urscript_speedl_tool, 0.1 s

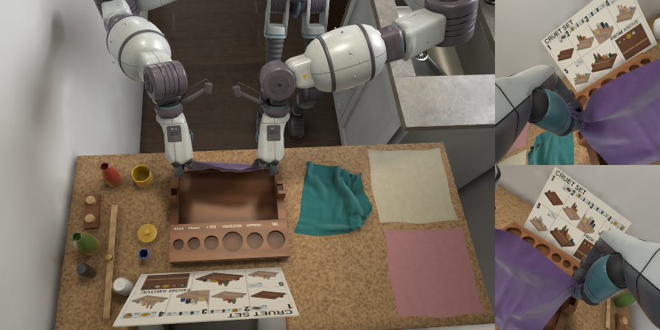R -135 983 437, 2 100 -2, 7 -2 -100, 0, tips 17 46 153, 30 59 153, 6 62 154. L 83 998 450, 0 100 -3, -5 3 100, 0, tips 19 -51 154, 31 -64 155, 5 -62 154. Base. Camera 1214, 3 91 41, 100 -3 0

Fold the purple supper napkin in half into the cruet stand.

speedl(in_tool([0.000, 0.099, 0.086, 0.06, -0.01, -0.02]), a=5) # right
rq_move(255) # right
set_thumb([0.000, 0.000, 0.000]) # right
set_index([0.000, 0.000, 0.000]) # right
set_middle([0.000, 0.000, 0.000]) # right
speedl(in_tool([0.003, -0.101, 0.082, -0.06, 0.01, 0.00]), a=5) # left
rq_move(255) # left
set_thumb([0.000, 0.000, 0.000]) # left
set_index([0.000, 0.000, 0.000]) # left
set_middle([0.000, 0.000, 0.000]) # left
set_base([0.000, 0.000, 0.00])
